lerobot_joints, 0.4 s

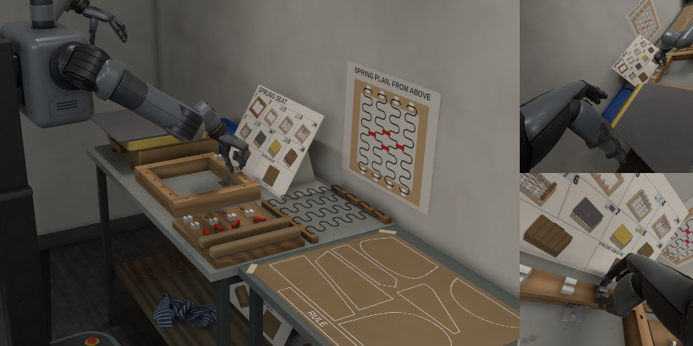R joints 50 27 -77 79 19 -76 101, 629 -60 48, 1 -2 -100, 90 -43 2, 7, tips 14 30 123, 25 62 124, 6 45 63, -14 43 56. L joints -5 55 48 117 89 -95 -22, 431 489 392, 16 -7 -98, -86 49 -18, 96, tips 17 13 122, 29 -106 123, 6 -107 125, -18 -107 121. Torso joints 758. Base. Camera -582 -1996 960, 52 77 -38, 83 -56 1
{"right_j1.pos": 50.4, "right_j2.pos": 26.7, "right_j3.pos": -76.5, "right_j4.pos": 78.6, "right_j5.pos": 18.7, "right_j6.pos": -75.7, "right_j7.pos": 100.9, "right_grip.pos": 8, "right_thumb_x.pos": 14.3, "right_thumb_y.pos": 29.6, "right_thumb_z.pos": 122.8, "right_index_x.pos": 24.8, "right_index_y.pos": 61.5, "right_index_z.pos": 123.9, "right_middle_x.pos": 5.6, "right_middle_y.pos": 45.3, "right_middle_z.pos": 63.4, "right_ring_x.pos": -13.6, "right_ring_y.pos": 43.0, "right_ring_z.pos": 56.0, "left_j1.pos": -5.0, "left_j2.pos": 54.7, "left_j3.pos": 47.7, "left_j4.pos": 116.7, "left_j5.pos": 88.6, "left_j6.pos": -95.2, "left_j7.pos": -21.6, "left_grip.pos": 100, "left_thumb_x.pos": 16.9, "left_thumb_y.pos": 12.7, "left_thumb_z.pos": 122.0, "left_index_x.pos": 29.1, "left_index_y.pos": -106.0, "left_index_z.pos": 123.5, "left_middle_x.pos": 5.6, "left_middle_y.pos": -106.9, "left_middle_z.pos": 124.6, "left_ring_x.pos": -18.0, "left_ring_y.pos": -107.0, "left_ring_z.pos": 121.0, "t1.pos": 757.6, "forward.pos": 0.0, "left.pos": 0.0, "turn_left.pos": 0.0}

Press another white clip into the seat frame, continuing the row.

{"right_j1.pos": 50.0, "right_j2.pos": 31.6, "right_j3.pos": -75.5, "right_j4.pos": 87.2, "right_j5.pos": 19.3, "right_j6.pos": -79.4, "right_j7.pos": 100.8, "right_grip.pos": 13, "right_thumb_x.pos": 14.2, "right_thumb_y.pos": 25.2, "right_thumb_z.pos": 122.9, "right_index_x.pos": 25.0, "right_index_y.pos": 67.2, "right_index_z.pos": 124.0, "right_middle_x.pos": 5.6, "right_middle_y.pos": 44.8, "right_middle_z.pos": 64.4, "right_ring_x.pos": -13.4, "right_ring_y.pos": 42.6, "right_ring_z.pos": 56.4, "left_j1.pos": -5.1, "left_j2.pos": 54.6, "left_j3.pos": 47.6, "left_j4.pos": 116.8, "left_j5.pos": 88.5, "left_j6.pos": -95.1, "left_j7.pos": -21.6, "left_grip.pos": 100, "left_thumb_x.pos": 16.8, "left_thumb_y.pos": 12.6, "left_thumb_z.pos": 122.0, "left_index_x.pos": 29.1, "left_index_y.pos": -105.9, "left_index_z.pos": 123.5, "left_middle_x.pos": 5.6, "left_middle_y.pos": -106.9, "left_middle_z.pos": 124.6, "left_ring_x.pos": -18.0, "left_ring_y.pos": -107.0, "left_ring_z.pos": 121.0, "t1.pos": 758.8, "forward.pos": 0.0, "left.pos": 0.0, "turn_left.pos": 0.0}
